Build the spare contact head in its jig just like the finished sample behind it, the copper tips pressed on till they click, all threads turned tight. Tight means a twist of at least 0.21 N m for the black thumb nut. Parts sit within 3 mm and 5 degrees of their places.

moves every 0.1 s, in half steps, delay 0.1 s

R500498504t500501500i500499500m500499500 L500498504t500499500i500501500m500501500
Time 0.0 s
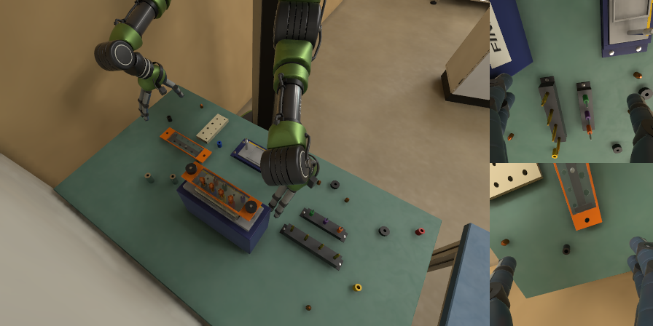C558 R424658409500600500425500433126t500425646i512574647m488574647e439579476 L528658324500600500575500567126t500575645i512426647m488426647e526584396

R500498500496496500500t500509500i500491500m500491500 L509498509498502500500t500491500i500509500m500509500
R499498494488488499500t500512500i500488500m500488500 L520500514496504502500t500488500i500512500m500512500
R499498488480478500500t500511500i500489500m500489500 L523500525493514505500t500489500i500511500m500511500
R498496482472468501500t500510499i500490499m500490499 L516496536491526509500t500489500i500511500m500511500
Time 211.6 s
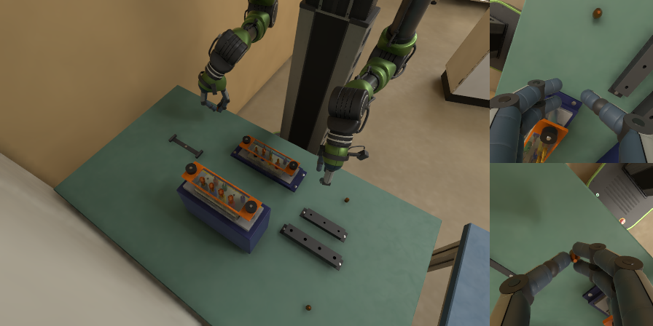C558 R471666411501600501597499526002t500491645i512510646m488509646e511628496 L556667342499600502484502401021t500520646i512481646m488482647e608629427

R595462394501452494500 L604554452498476500500
R595462394501452494500 L581558461498480500500
R595462396500450496500 L553556474498486498500
R595466396500450496500 L530538487
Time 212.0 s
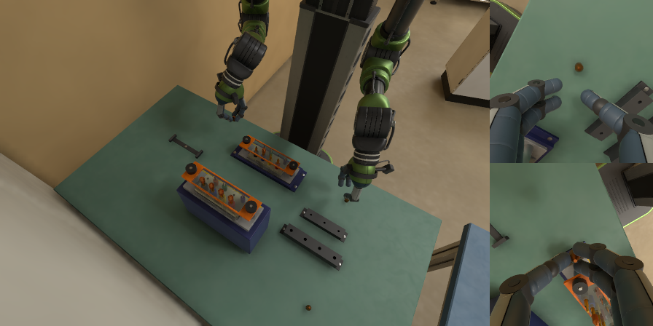C558 R486660394503600503586496551002t500491645i512510646m488509646e504631483 L573675334499600501498501400021t500520646i512481646m488482647e603628431

R592474400500452496500 L513520495
R576492416500460496500
R557508438500468498500
R534512464
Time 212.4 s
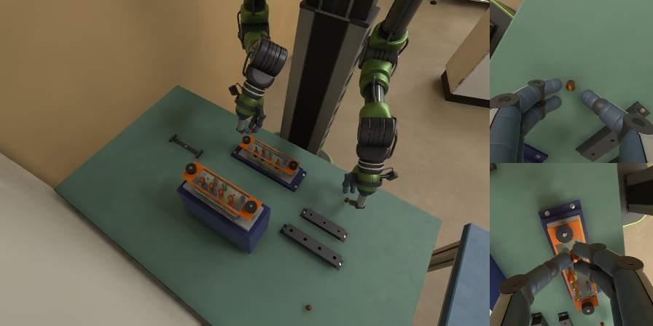C558 R501656377503600505569494572002t500491645i512510646m488509646e504631467 L576680332500600501501501400021t500520646i512481646m488482647e602628431

hold
Rt500504499m500496499
Rt500503499i500497499m500497499
hold
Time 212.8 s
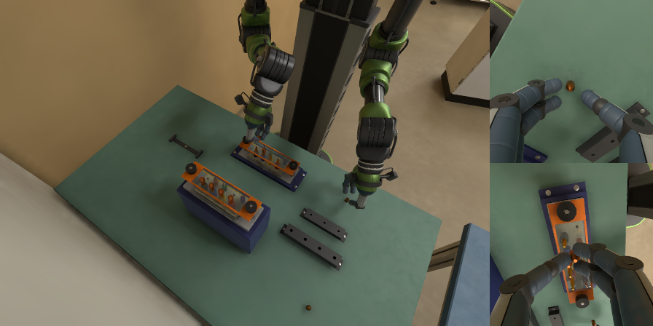C558 R505658372503600505562494578002t500491645i512510646m488509647e504631463 L576680332500600500501500400021t500520646i512481646m488482647e602628432

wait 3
R500498504
hold
hold
R496504500 L500500502
R493508495498500500500 L498504500
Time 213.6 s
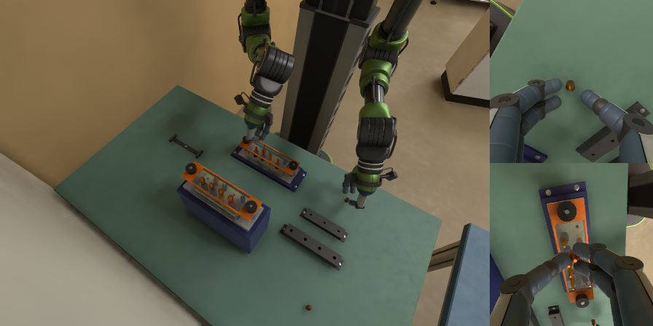C558 R505657372503600505563494578002t500490645i512510646m488509647e504631464 L576680332500600500501500400021t500520646i512481646m488482647e602628431

R491512491 L498512500498500502500
R491514489496500502500 L498520500
R493520491 L500526502
R496526498 L502526502500500500500
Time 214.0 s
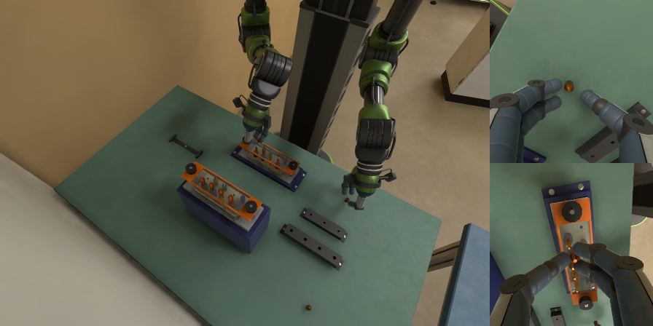C558 R504659371503600504562495578002t500490645i512510646m488509647e504631463 L576682331500600500501500400021t500520646i512481646m488482647e602628431

R498530502 L502518502
R500530504
R500522502
L500500502
